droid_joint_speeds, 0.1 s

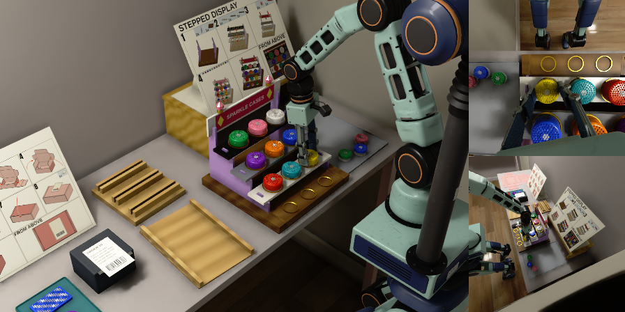R joints 13 27 6 114 -9 48 -15, 420 -71 95, -17 -5 -98, -27 96 -1, 53. Torso joints 345. Base. Camera -464 1112 1206, 56 -56 -61, -71 -70 -1

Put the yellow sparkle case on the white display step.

[0.00, 0.01, 0.00, 0.00, 0.00, -0.01, 0.00, 0.54, 0.000, 0.000, 0.000, 0.00]
